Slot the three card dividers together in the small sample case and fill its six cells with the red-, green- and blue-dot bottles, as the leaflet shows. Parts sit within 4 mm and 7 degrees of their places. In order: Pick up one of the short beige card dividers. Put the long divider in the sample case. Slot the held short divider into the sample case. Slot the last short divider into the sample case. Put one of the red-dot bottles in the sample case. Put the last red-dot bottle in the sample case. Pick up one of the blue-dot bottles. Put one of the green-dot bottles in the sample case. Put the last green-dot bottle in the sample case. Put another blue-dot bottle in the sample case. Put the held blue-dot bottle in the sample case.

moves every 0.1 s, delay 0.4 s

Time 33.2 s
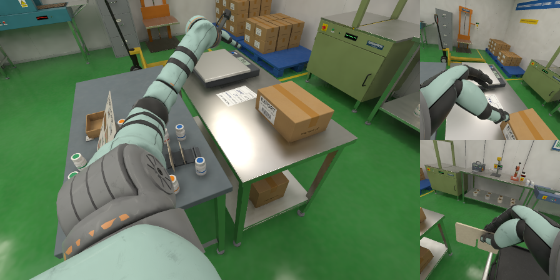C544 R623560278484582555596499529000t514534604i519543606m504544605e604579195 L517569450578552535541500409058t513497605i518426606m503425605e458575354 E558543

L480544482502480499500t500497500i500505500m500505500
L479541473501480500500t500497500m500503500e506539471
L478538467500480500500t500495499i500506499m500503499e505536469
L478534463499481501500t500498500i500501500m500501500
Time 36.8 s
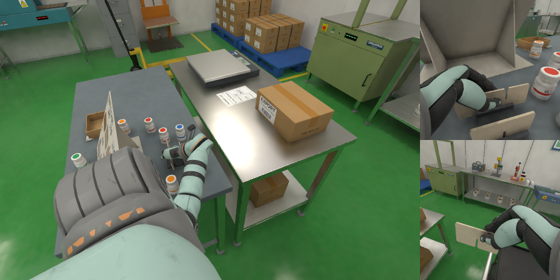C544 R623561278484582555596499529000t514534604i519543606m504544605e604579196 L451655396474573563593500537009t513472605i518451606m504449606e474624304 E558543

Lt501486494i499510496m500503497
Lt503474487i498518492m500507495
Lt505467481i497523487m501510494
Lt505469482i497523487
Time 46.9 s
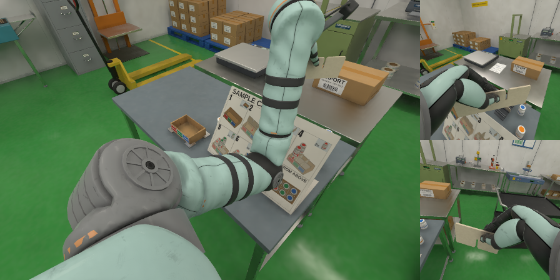C544 R622561278483582555596500529000t514534604i518542606m504544605e605579195 L560555376567574512517501401000t514466604i518457606m504455605e524591321 E558543

B477553486
B476555486
B474557485
B474559484
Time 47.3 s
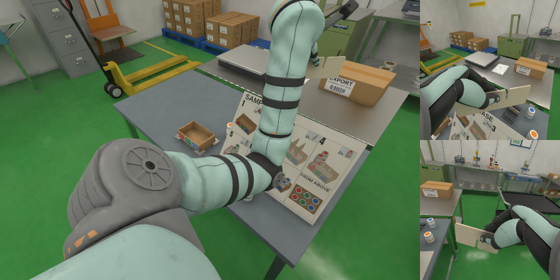C544 R622561278483582555596500529000t514534604i518542606m504544605e603579196 L560555376567574512517501401000t514466604i518457606m504455605e522591322 E558543

B473561484
B472563483
B472564483
B472565483
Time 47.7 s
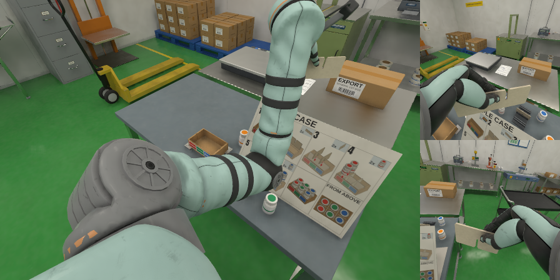C544 R622561278483582555596500529000t513534604i518542606m504544605e606579195 L560555376567574512517501401000t514466604i518457606m504455605e525591320 E558543

B471567482
B470567482
Lt505469482i497524486m500507497 B470568482
B470568482
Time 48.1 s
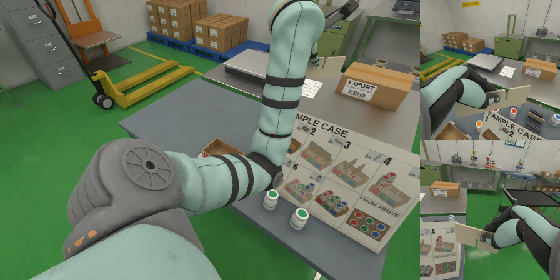C544 R622561278484582555596499529000t513534604i518542606m504544605e607579194 L561555376567573512517501401000t514466604i518457606m504455605e526591320 E558543

B470569482
B470569482
B470568481
L499499500 B470568481
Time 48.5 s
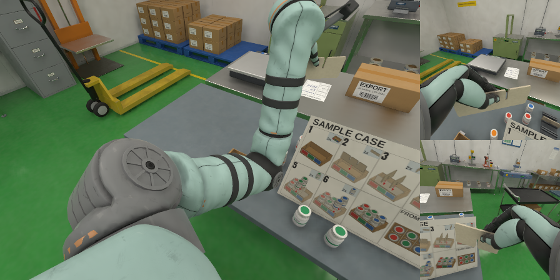C544 R622561278484582555596499529000t513534604i518542606m504544605e607579194 L561555376567573512517501401000t513466604i518458606m504455605e526591320 E558543

Rt505529484m500491494 B470568482
B471567482
B471566483
B471566483
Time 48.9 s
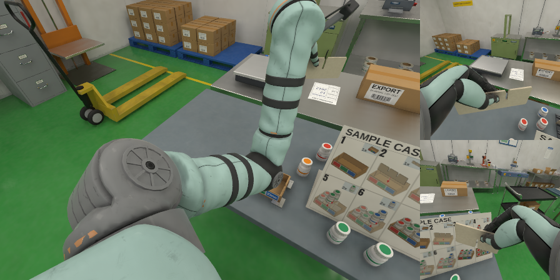C544 R623561278484582555596499529000t513534604i518542606m504544605e607579194 L561555376567573512517501401000t512466604i518458605m504455605e526591320 E558543

B472565483
Rt505529484m499490494 B472564483
B473562483
B474560484
